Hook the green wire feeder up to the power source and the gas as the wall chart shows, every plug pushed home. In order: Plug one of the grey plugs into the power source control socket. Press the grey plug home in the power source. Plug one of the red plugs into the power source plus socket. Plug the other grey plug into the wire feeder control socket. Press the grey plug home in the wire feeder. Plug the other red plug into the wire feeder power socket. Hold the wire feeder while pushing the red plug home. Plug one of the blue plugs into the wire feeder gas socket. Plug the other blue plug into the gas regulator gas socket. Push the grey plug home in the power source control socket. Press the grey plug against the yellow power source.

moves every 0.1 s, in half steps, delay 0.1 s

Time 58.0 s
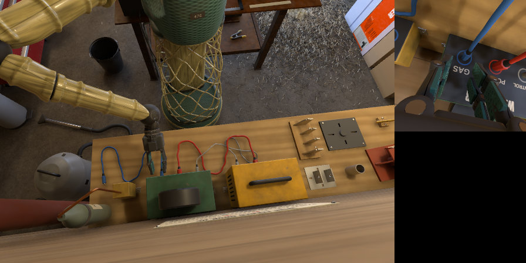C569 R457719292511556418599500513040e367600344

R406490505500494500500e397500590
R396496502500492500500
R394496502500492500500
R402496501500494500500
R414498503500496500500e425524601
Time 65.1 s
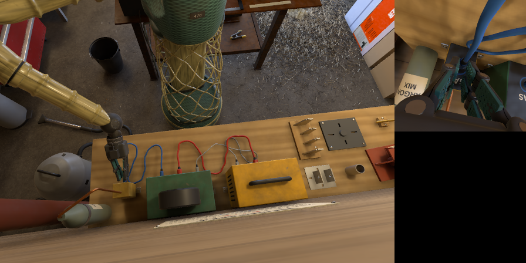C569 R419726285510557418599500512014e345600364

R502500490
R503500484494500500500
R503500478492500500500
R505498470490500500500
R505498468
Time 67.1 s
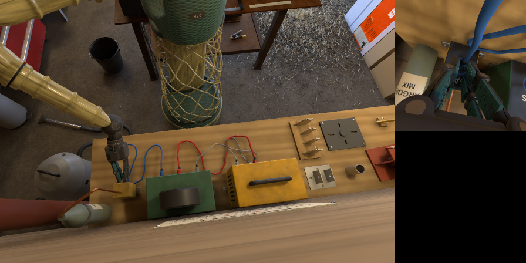C569 R419726283510556418599500512014e345600363

hold
hold
hold
hold
hold
R500490506
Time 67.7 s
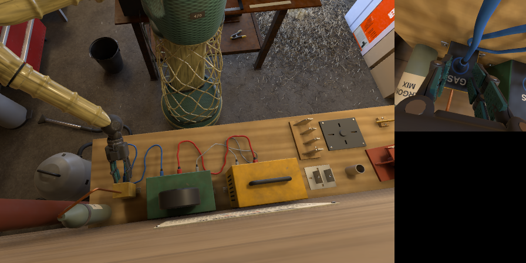C569 R419726283510556418599500512040e345600364

R500478514500500500530
R499456526504500502500e475476537
R497440534506500502500e466466553
R497438536510500502500e476450549
R497444532516500501500
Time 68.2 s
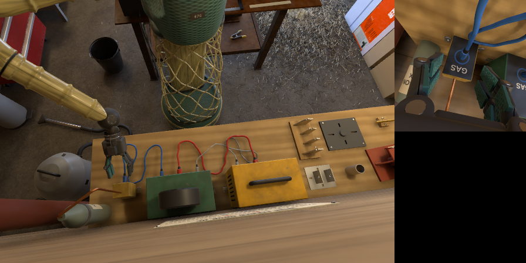C569 R418718288510558419599500512070e340595371

R499448530520502501500
R499450532522502503500
R497444538526500505500
R495440540528500503500
R495448532524502503500e576376511
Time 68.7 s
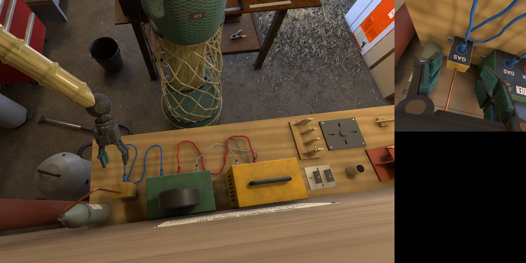C569 R417703298508572431599500512070e346569378

R497464522518502503500
R498482510
R498496502
hold
hold
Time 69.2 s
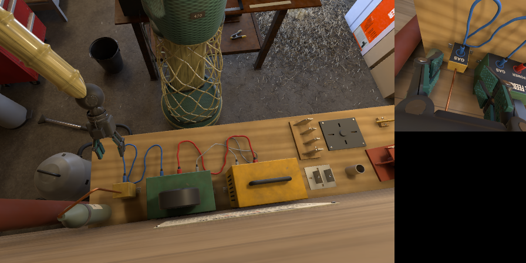C569 R416695303507581441599500512070e358550380

hold
hold
hold
R504500500
hold
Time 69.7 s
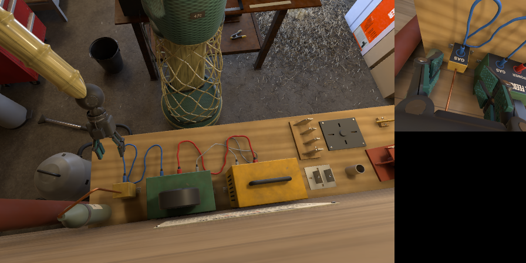C569 R416695303507581441599500512070e359550380

hold
hold
R500498502
R508500502500500500470
R526502501
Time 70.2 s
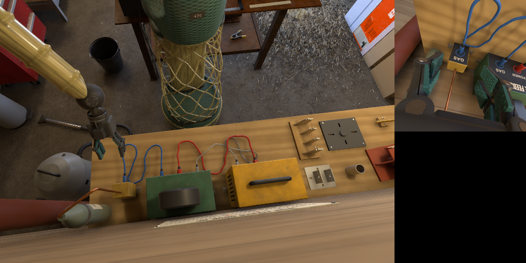C569 R417695303507581441599500512070e359550380

R554506502
R584510503498500500500e534520447
R604512504e544524434
R610512504498500500500e562520428
R614512504e578516425
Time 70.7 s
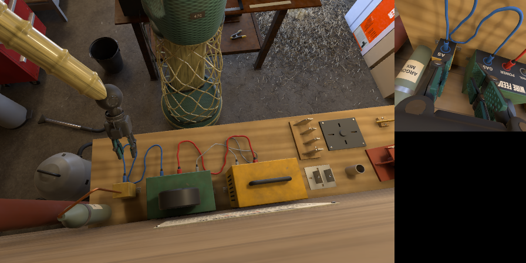C569 R434697304506580441599500511040e367553368

R616512506e590512427
R618512506502498500500e600510431
R618514504
R616514504
R614514506e606514452
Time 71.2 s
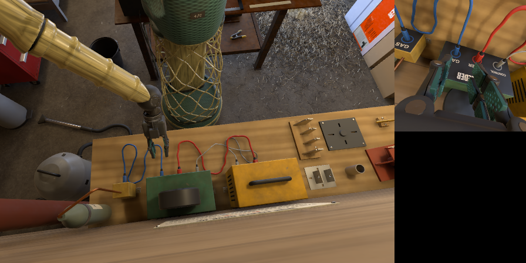C569 R466701305506581441599501511040e394556348

R614512504e605516458
R616512506498500498500e607520462
R618512504496500498500e609524464
R618514504492498498500e609528468
R618512504488498498500e611532474
